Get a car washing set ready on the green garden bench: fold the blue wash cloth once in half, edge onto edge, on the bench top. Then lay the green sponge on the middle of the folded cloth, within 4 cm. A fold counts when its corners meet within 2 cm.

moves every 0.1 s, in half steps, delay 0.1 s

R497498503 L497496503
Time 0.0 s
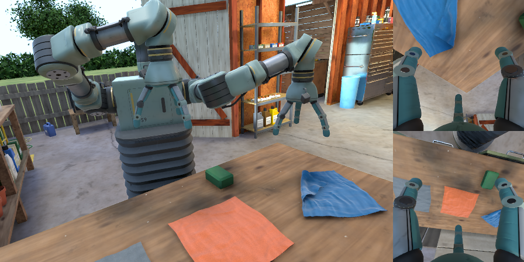C518 R476538402500600500597500524142t500418647i571541647m429541647e407494409 L576562432500600500403500476142t500582647i571459647m429459647e510524423

hold
L499496504502500499500
L502496508503500497500
L506496513507500496500
L510496518508502493500
L513494523512502492500
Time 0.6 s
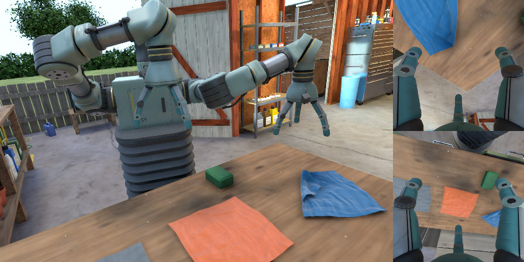C518 R476538402499600500597500524142t500418647i571541647m429541647e407494409 L577561433501600502403501476142t500582647i571459647m429459647e511524423

L517494528516504491500e512532498
L521492534520504490500e518540499
L524490539523504487500e516544499
L525486543527504486500e521550500
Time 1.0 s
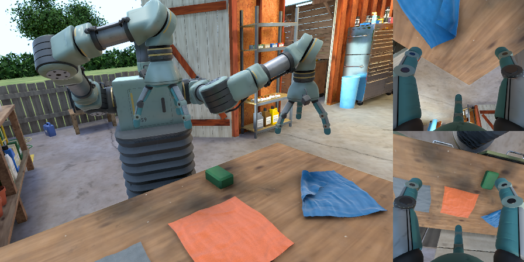C518 R476538402499600500597500524142t500418647i571541647m429541647e407494409 L580561437506599511403508479142t500582647i571459647m429459647e512528423

L526484546533504484500e517554501
L527478548537504483500e521556502
L526476551540506482500e520564504
L526470551544506480500e523564506
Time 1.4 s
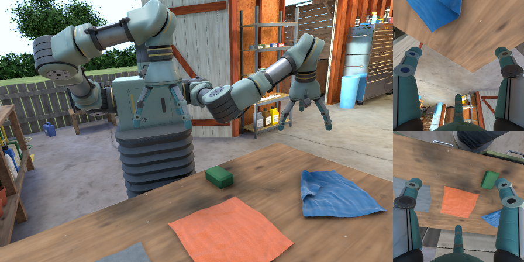C518 R476538402499600500597500524142t500418647i571541647m429541647e407494409 L585559445514595527403519483142t500582647i571459647m429459647e515535423

L524464551549508481500e526570509
L521460550552508480500e527578513
L518454547557508481500e528582517
L512448540561508480500e527582519
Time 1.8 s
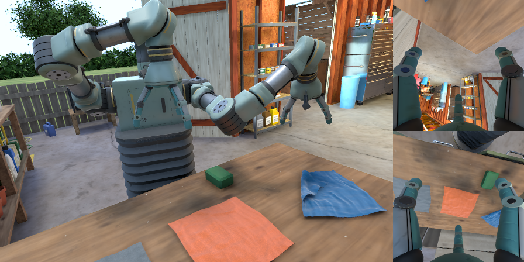C518 R476538402499600500597500524142t500418647i571541647m429541647e407494409 L589553453525584549405532493142t500582647i571459647m429459647e519545424

L506444534565508479500e526588524
L499440523569506479500e525590528
L491436513575506479500e527594534
L484434503584506481500e529596539
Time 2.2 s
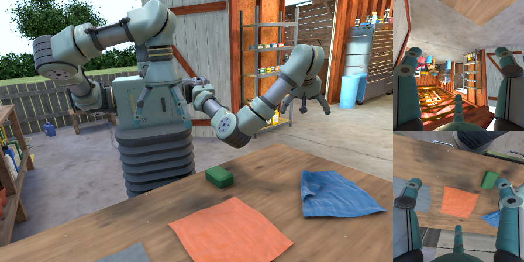C518 R476538402499600500597500524142t500418647i571541647m429541647e407494409 L591545458535560572410542510142t500582647i571459647m429459647e523558428

L473424494601502488500e534602550
L461408482630490503500e544604562
L452392464655470522500e555596571
L447386436671444541500e562582575
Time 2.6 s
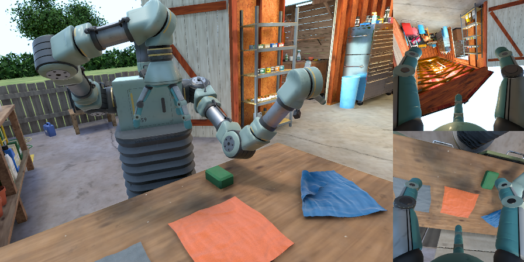C518 R476538402500600500597500524142t500418647i571541647m429541647e407494409 L588531458538511592411534532142t500582647i571459647m429459647e528573434

L449394398671414547500e569564577
L449418359667390542500e572552579
L449450330654376519500
L450486319641378489500
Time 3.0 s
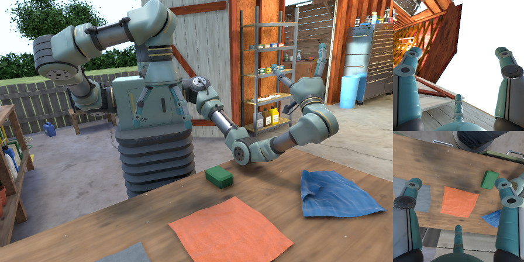C518 R476538402499600500597500524142t500418647i571541647m429541647e407494409 L579514442506435576400492502142t500582647i571459647m429459647e537585446

L450518327627394458500e581524590
L453544345620420435500e583516594
L456562367616444421500e581506595
L458574387617462417500e583492594
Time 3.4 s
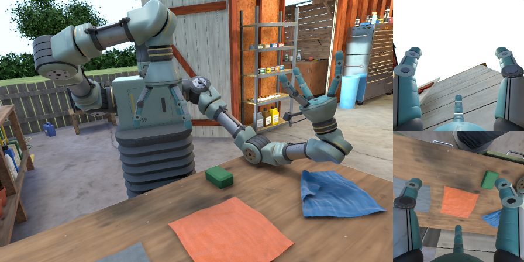C518 R476538402499600500597500524142t500418647i571541647m429541647e407494409 L571514417468407517414522455142t500582647i571459647m429459647e549590460

L496498495502498499500
hold
hold
L497494503
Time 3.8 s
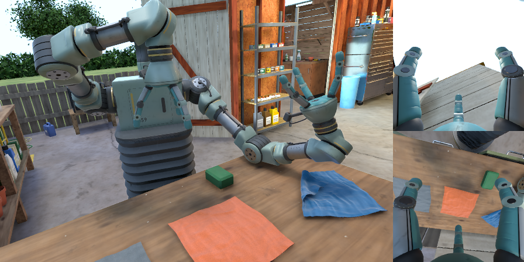C518 R476538402499600501597500524142t500418647i571541647m429541647e407494409 L571514416468407517414522454142t500582647i571459647m429459647e549590460

L495494506
R497494503 L495492506
R496484501e504490499 L495482504e501482496
R496468501e504472499 L497466503e501466496
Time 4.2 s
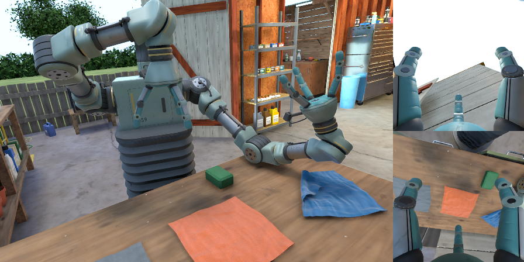C518 R476538402500600500597500524142t500418647i571541647m429541647e407494409 L571514416467407517414522454142t500582647i571459647m429459647e549590460

R497448503e504454501 L497446503e501448496
R497432503e506440505 L497428505e503436495
R497432503e505438503 L495428506e503434495
R497432503e505438503 L495430504e501434496
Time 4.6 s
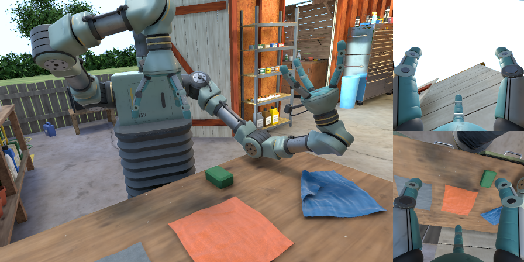C518 R476530402500600500597500524142t500418647i571541647m429541647e407488409 L571507416467407517414522454142t500582647i571459647m429459647e550584460

R497440503e506444498 L497438503e499436496
R496440501e504444499 L496440501e499436496
R496440501e506446498 L497440503e499436496
R496440501e504444499 L497438503e501436496
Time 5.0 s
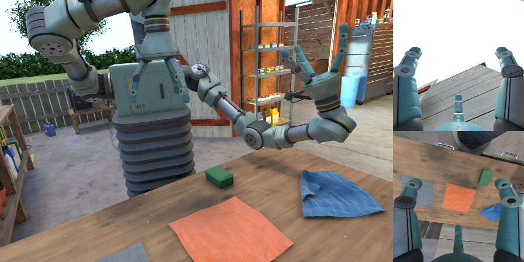C518 R476521402499600500597500524142t500418647i571541647m429541647e407478409 L571497416467407517414522454142t500582647i571459647m429459647e550575460

R497446503e503448497 L495444504e499438498
R497460503e503460495 L495458504e499448498
R497478503
hold
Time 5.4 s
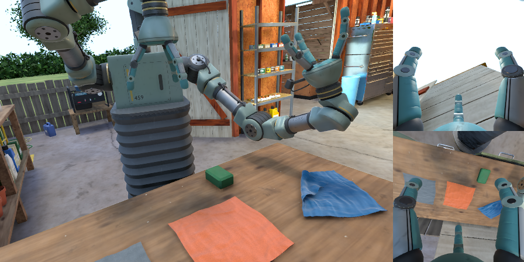C518 R476513402499600500597500524142t500418647i571541647m429541647e407469409 L571489416467407517414522454142t500582647i571459647m429459647e550566460

hold
hold
hold
hold
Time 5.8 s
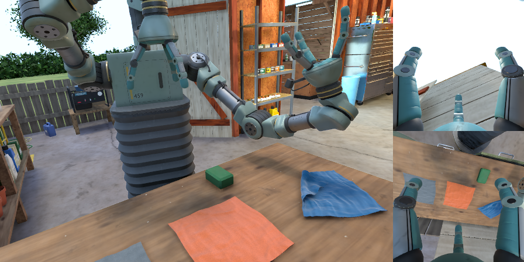C518 R476513402499600500597500524142t500418647i571541647m429541647e407468409 L571489416468407517414522454142t500582647i571459647m429459647e549565460

hold
L494494502
L491492498499496498500
L483490493500492494500
L473486487499486490500
L465484481498480486500e515478495
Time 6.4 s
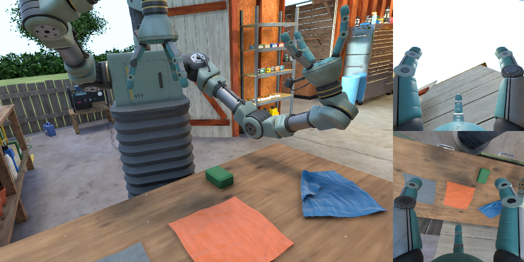C518 R476513402499600500597500524142t500418647i571541647m429541647e407468409 L571489416467407516415522453142t500582647i571459647m429459647e549564460

L456482478497474482500e519474494
L448482472493468477500e524466497
L440484468492462473500e525464494
L433486464488458468500e527458494
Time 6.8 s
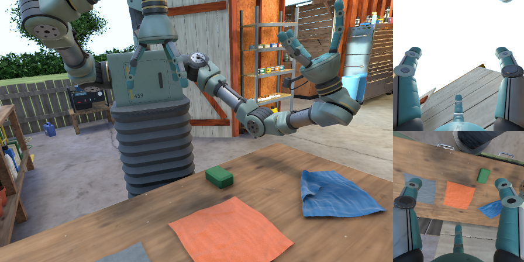C518 R476513402499600500597500524142t500418647i571541647m429541647e407468409 L565487412457411513423529443142t500582647i571459647m429459647e552562460

L428492461485454465500e530456495
L425498460482450460500e532452497
L425508458478448454500e533448498
L427516459472446450500e535446500
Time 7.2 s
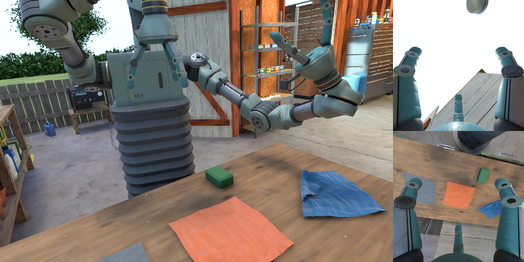C518 R476513402499600500597500524142t500418647i571541647m429541647e407468409 L554486405440420507444535425142t500582647i571459647m429459647e556556459

L430528461467446445500e536442502
L437538463462448443500e537442504
L445550464459450439500e536440508
L455560470454454437500e536440510
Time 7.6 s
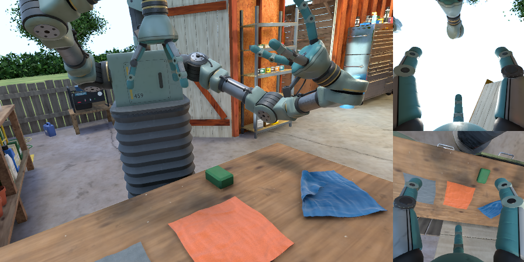C518 R476513402499600500597500524142t500418647i571541647m429541647e407468409 L543491398420440498477533408142t500582647i571459647m429459647e561548460

L467570474451458433500e535440512
L482578480448462430500e533442513
L498586486447468428500e532440517
L510588493447474428500e532442522
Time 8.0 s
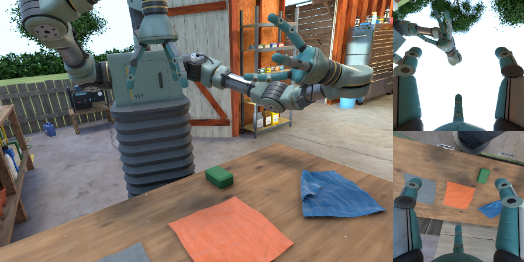C518 R476513402499600500597500524142t500418647i571541647m429541647e407468409 L537502393406468489507511401142t500582647i571459647m429459647e567540463

L525592501447480428500e531444526
L536594508448486430500e528450525
L549592517450492431500e526452525
L557590524453498435500e525452528
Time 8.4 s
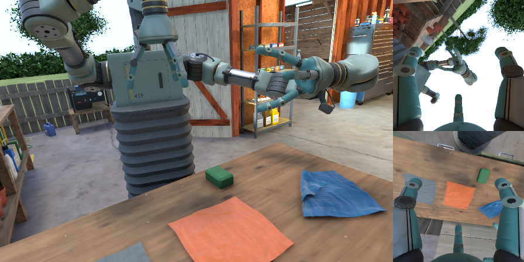C518 R476513402499600500597500524142t500418647i571541647m429541647e407468409 L541517392402500482518479404142t500582647i571459647m429459647e573532467

L564586531458504435500e522454525
L570580538461508441500e519458528
L571574541464510444500e518466524
L570568546470512448500e518466524
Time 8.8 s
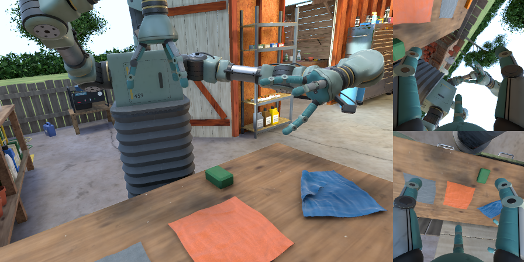C518 R476513402499600500597500524142t500418647i571541647m429541647e407468409 L550532395407528478506452412142t500582647i571459647m429459647e577525473

L569560548474514454500
L565552549479516458500
L558546547481516464500
L551538543484514469500
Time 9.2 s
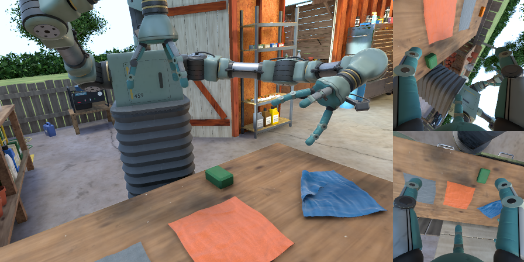C518 R476513402499600500597500524142t500418647i571541647m429541647e407468409 L562543402415548478487440421142t500582647i571459647m429459647e580521478

L543532539488512474500
L536524535492510480500
L527518527493508485500
L516510520497506489500
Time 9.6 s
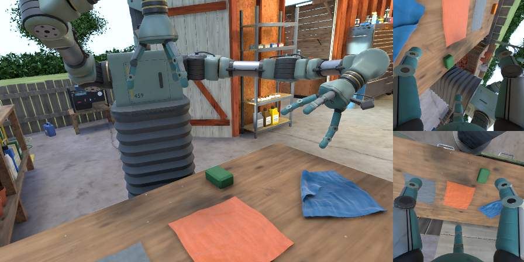C518 R476513402499600500597500524142t500418647i571541647m429541647e407468409 L570549408421558480472438427142t500582647i571459647m429459647e581519481

L508504512
L500500508499502496500
hold
hold
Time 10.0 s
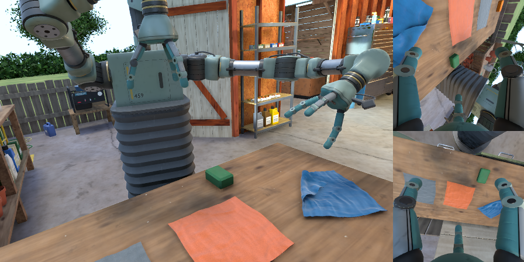C518 R476513402499600500597500524142t500418647i571541647m429541647e407468409 L573551410423562481468438428142t500582647i571459647m429459647e582518482

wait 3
L492496502
L491494505
hold
L491494505
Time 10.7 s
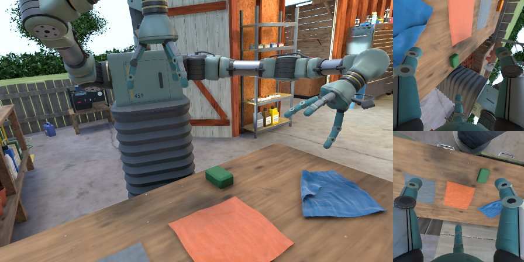C518 R476513402499600500597500524142t500418647i571541647m429541647e407468409 L573551410423562481467438429142t500582647i571459647m429459647e582518483

hold
hold
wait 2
R499504504498492499500t500508500i493496500m507496500 L497502503499502498500t500492500i493504500m507504500
R502510506493482498500t500512500i490494500m510494500 L499506504500502494500t500488500i490506500m511506500
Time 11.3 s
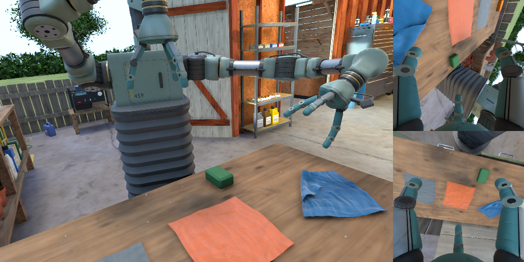C518 R476513402499600500597500524142t500418647i571541647m429541647e407468409 L572551410423562481467438429142t500582647i571459647m429459647e582518483

R507520508489466497500t500511500i490494500m510494500 L501508504502504491500t500489500i490506500m510506500
R509528510485456498500t500509499i491495499m509495499 L501510504501504489500t500491500i491505500m509505500
R512534511482448497500t500506500i491495500m509495500 L501512504500504487500t500494500i491505500m510506500
R512538513482444497500t500505500i491495500m509495500 L504516505500504485500t500495500i490505500m510506500
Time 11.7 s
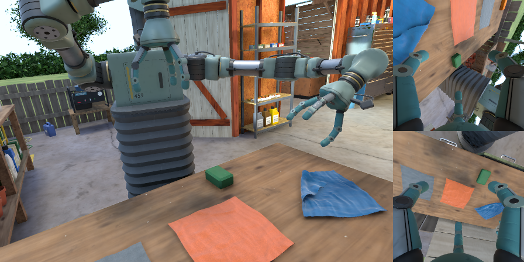C518 R477515403501600496593501537120t500431647i559534647m441534647e407469408 L573552411425564483464439429121t500569647i559466647m441466647e582518483

R512538513482440497500t500505500i490494500m510494500 L506518505501506483500t500495500i491505500m509505500
R512538513480440498500t500507500i490494500m510494500 L506520505501506481500t500493500i491506500m510506500
R512538513480440498500t500508500i490494500m510494500 L506522505502506479500t500492500i490506500m510506500
R512540513480440496500t500508500i490494500m510494500 L506524505502506479500t500492500i490506500m510506500
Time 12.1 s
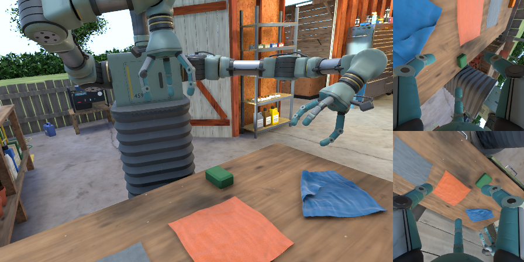C518 R480521404505599487578504563098t500439647i547527647m453527647e407472407 L575555411430570485458443430099t500562647i548472647m452472647e582518483

R512540513480438496500t500508500i491495500m509495500 L506524507502506479500t500492500i490506500m510506500
R512540513480438496500t500508500i496498500m504498500 L508526506502506479500t500492500i490506500m511506500
R512540513480438498500t500509500i497498500m503498500 L508526506502506479500t500492500i489506500m511506500
R512540513480440498500t500506500i499500500m501500500 L508526506502508479500t500490500i489506500m511506500
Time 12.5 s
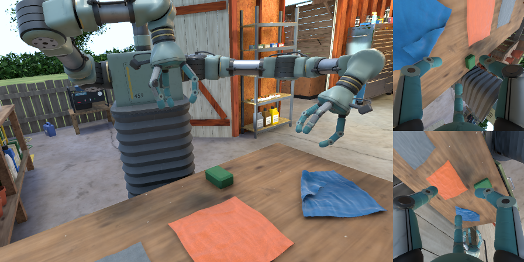C518 R482528405512597479554511583076t500449647i537522647m463522647e406475405 L576560412438578488449449431074t500551647i537479647m464479647e582518483

R512540513480440498500t500505499i490494498m510494498 L508526506501508477500t500488500i495503500m505503500
R512540513482440495500t500503500i499500500m501499500 L506524505501508477500t500488500i495503500m504502500
R512538513482440495500t500506499i493496498m507496498 L506524505501506477500t500487500
R512540511482440495500t500503500i504502500m496502500 L506524505502506479500t500497499i493504498m506504498
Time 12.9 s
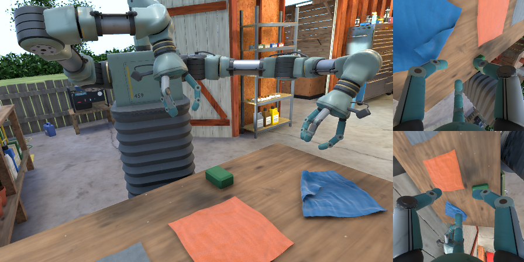C518 R485534407521595475525520595063t500456646i532519646m468518646e404479403 L578565412447584491441456433051t500538647i528484647m473484647e582517483

R512538511480440496500 L507526504502506479500t500491496i485508494m514508494
R512540511480438498500 L508526506502508479500t500497500i500500499m499500500
R514540511480438498500i502501501 L508526506502508479500i504498502m496498502
R514540511480440498500m499501501 L508526506502508479500m493496503
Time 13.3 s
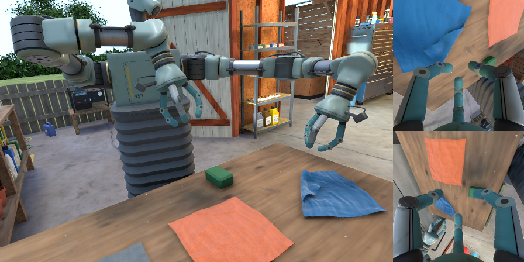C518 R487541408531591474495529596065t500459646i535520646m465520646e402483401 L580569412457590494434464434030t500529645i518490644m482490644e582518484

R512540511480440496500 L508526506502506479500
R512538511480440496500 L507526504501506477500i501499500
R512540511480440496500 L506526505501506477500
R512540511480440496500 L506526505501508477500
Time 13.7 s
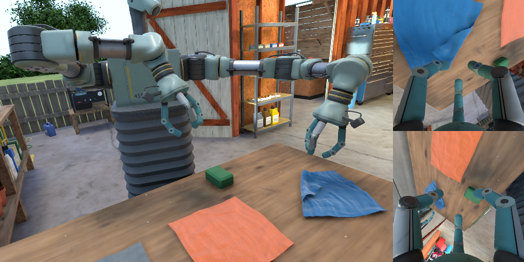C518 R490547410540588476466539586067t500459646i536521647m464521647e400489399 L582574413467594496428472436041t500529647i525486647m475486647e582518484

R514540511480438496500 L506526507502508479500
R513540509480438496500 L508526506500508479500
R513540509480438498500 L508526506500506479500
R513538509480440498500 L507524504500506479500
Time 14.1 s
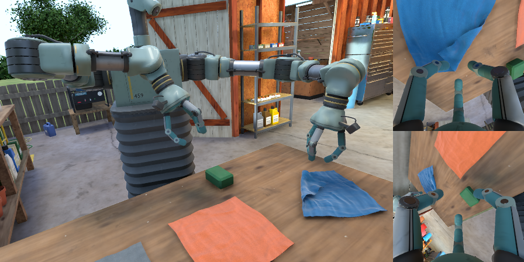C518 R493553411549585481442548566067t500459646i536521647m464521647e398494398 L584578414478598498423481439041t500529647i525486647m475486647e582519485

R513540509482440497500 L506524505502506480500
R513538509482440495500 L506522505502506480500
R513540509482440495500 L506522505501506483500
R513538509480440496500 L505518503501506483500
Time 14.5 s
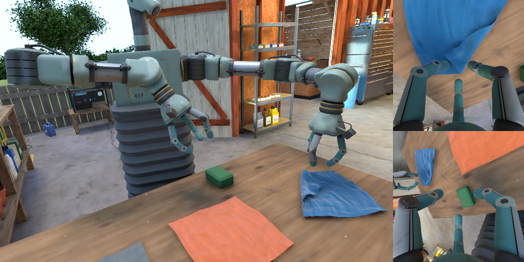C518 R495560412555583490425554539067t500459646i536521647m464521647e397500397 L586583414488599499419490442041t500529647i525486647m475486647e582520485

R513536509480444496500 L503514503500504487500
R511534509482448497500 L503512503501502489500
R509526508486456496500e508514500 L501510504502502491500
R506520507489466497500 L501508504500502492500
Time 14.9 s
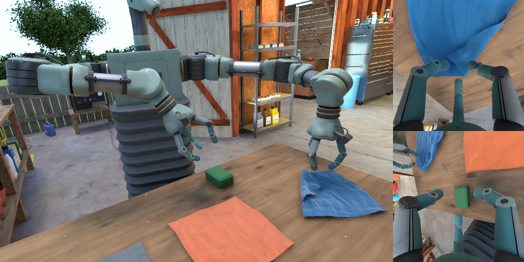C518 R498566413558582499419558509067t500459646i536521647m464521647e397504396 L587586414496600500417497444041t500529647i525486647m475486647e582521485

L499504502500502494500
R501504504
hold
R499498502500498500500
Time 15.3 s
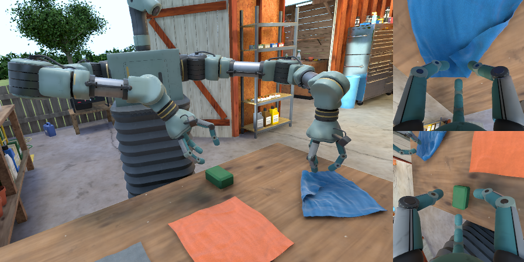C518 R499569414559581504419559495067t500459646i536521647m464521647e397505396 L588587415500600500417500444041t500529647i525486647m475486647e582521485

hold
R496498501
hold
hold
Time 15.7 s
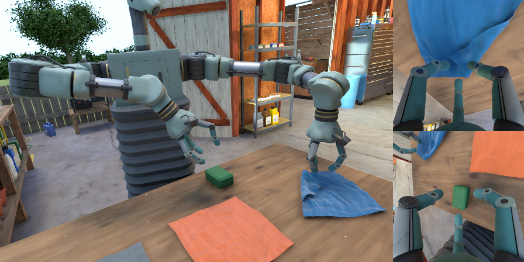C518 R499569414559581504419559494067t500459646i536521647m464521647e398505396 L588587415500600500417500445041t500529647i525486647m475486647e582521485

hold
R495496504 L499496502
L501496502
R493496504
R495496504
hold
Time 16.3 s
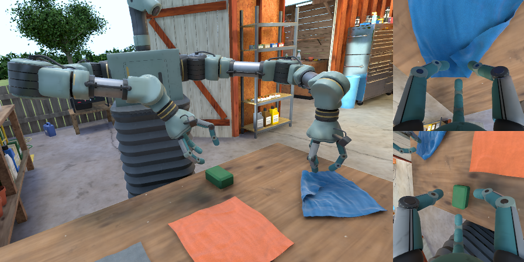C518 R499569414559581504419559494067t500459646i536521647m464521647e397505396 L588587415500600500417500445041t500529647i525486647m475486647e582521485

hold
L496512501
L496530501
L494546502
L494554502
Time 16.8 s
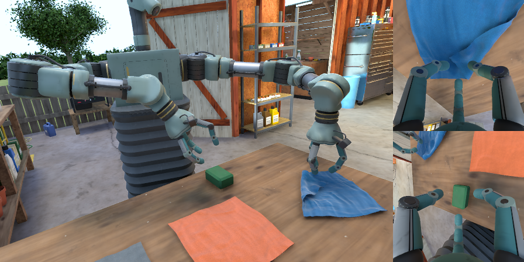C518 R499568414559581504419559494067t500459646i536521647m464521647e397505396 L588590415500600500417500444041t500529647i525486647m475486647e582522485

L494552502
L495546504
L497530503
L497516503
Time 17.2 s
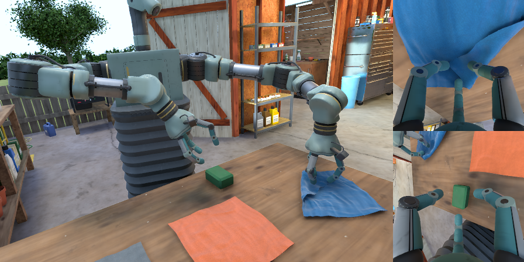C518 R499569414559581504419559494067t500459646i536521647m464521647e397505396 L587598415500600500417500445041t500529647i525486647m475486647e581526484

hold
hold
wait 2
Lt500494500i496503500m505503500
hold
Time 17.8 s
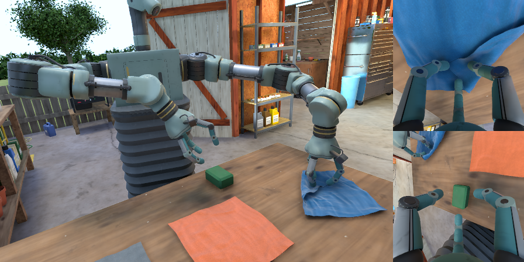C518 R499568414559581504419559494067t500459646i536521647m464521647e397505396 L587600415500600500417500445041t500529647i525485647m475486647e581527484

Lt500494500i496503500
Lt500494500i496502500m505503500
Lt500494500i496502500m505503500
Lt500494500i496502500m505503500
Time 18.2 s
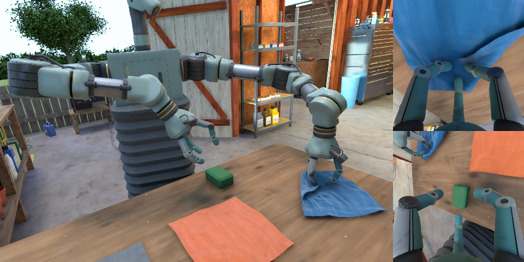C518 R499568414559581504419559494067t500459646i536521647m464521647e397505396 L587600415500600500417500445029t500522647i521488647m480489647e581527484

Lt500494500i495503500m505503500
Lt500494500i495503500m505503500
Lt500494500i495503500m505503500
Lt500494500i495503500m505503500
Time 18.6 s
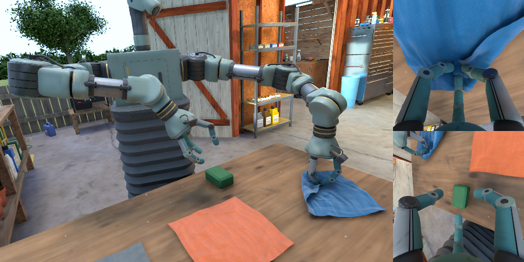C518 R499568414559581504419559494067t500459646i536521647m464521647e397505396 L587600415500600500417500445016t500515647i516491647m486492647e581527484

Lt500494500i495503500m505503500
Lt500494499i495503499m506503499
Lt500493499i494503499m506503499
Lt500493499i494503499m506504499
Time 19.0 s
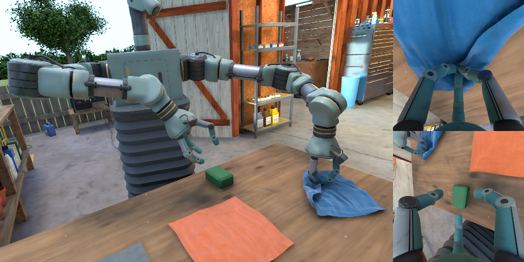C518 R499568414559581504419559494067t500459646i536521647m464521647e397505396 L587600415500600500417500445005t500509648i511494647m491495648e581527484

Lt500498499m502502499
Li493504499
Lt500493497i494504497m507505496
Lt500488495i490506493m513508493
Lt500484492i485509489m518510489
